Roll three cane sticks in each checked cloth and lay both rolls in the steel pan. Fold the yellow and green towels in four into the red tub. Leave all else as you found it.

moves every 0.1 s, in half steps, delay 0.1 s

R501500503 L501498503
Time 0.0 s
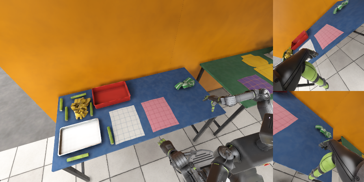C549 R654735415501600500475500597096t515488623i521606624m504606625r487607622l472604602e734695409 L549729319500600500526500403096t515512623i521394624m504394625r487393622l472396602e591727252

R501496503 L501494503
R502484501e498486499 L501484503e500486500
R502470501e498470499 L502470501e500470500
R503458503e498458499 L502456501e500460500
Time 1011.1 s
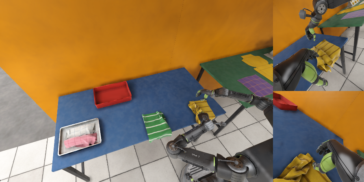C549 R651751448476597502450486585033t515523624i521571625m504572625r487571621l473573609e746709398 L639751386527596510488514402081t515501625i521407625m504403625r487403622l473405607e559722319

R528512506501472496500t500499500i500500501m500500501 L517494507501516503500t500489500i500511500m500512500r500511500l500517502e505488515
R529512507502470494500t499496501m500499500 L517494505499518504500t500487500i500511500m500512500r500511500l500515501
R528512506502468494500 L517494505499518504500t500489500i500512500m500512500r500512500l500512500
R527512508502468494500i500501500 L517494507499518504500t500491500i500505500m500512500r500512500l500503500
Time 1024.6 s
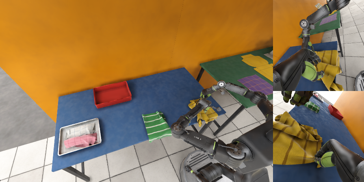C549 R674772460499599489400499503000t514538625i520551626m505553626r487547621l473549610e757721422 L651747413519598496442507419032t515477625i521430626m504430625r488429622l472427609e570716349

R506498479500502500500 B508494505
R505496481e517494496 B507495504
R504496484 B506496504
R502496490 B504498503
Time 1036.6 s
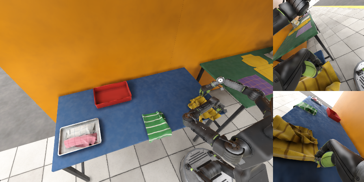C549 R672766468495599488400495499000t515538625i520551626m505553626r487547621l473549610e754719428 L688767419509599492410505458000t515460623i522448626m504450624r487453622l473451610e598726374

R498458495498498506500 L489458496500498496500t504472487
R497454497498498506500 L489454496498498495500
R497454497498500506500e503480503 L489454496498498495500
R498468495 L493470497m501506498
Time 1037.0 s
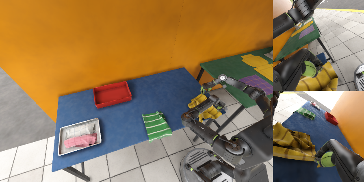C549 R671757467491599487400490499000t515538625i520551626m505553626r487547621l473549610e755717428 L686758418514599491411509456000t515459623i522448626m504450624r487453622l473451610e595724373

hold
R501498498
hold
Lt504472486
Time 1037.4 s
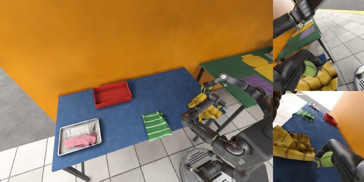C549 R671754467490599486401490499000t515538625i520551626m505553626r487547621l473549610e756715429 L686755418515599491411509456000t515460623i523448626m505450624r487453622l473451610e594722373

L499498497
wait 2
R499490497e496494500 L499492497e498490499
R499478497e496482500 L499478497e498478499
R499462497e497466501 L499462497e498464499
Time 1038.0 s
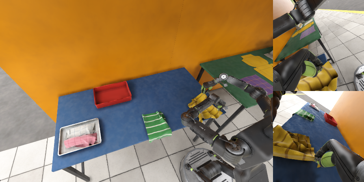C549 R671753467490599486401490499000t515538625i520551626m505553626r487547621l473549610e756713429 L686754418514599491411509456000t515460623i523448626m505450624r487453622l473451610e594720373

R499452497e497458501 L499452497e500458500
R499442497e497452501 L499444497e499452502
R499448497e497456501 L499450497e500456500
R499454497e497458501 L500454496e500458500
